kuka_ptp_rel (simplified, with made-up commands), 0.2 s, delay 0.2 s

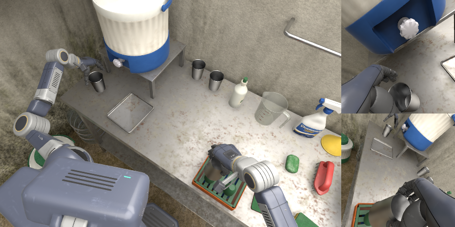R joints 64 95 -67 116 107 -70 -5, 396 -133 234, 2 0 -100, 50 87 1, 52, tips 16 14 124, 21 81 125, 4 81 126, -12 74 122, -28 76 109. L joints 80 80 -68 56 87 -70 -25, 492 608 136, -1 -6 -100, -100 -7 1, 96, tips 15 12 123, 21 -106 124, 4 -107 125, -13 -107 121, -28 -103 103. Torso joints 564. Base. Camera 81 -129 1009, 44 28 -85, 56 -83 1

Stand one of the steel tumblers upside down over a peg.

R: PTP_REL {A1 -0.07, A2 0.01, A3 -0.04, A4 -0.08, A5 -0.01, A6 0.01, A7 -0.01}
R: GRIP(37.5)
L: PTP_REL {A1 -0.16, A2 0.03, A3 0.08, A4 -0.30, A5 -0.02, A6 0.07, A7 -0.47}
